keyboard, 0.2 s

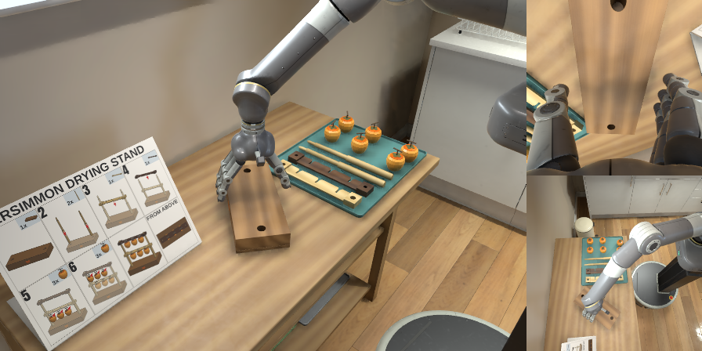R -23 730 968, -1 100 0, -99 -1 -17, 152, tips 0 -92 176, 30 90 178, 0 90 178, -30 90 178. Camera 1622, 0 58 81, 100 -1 0

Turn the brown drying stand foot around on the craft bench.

> f16
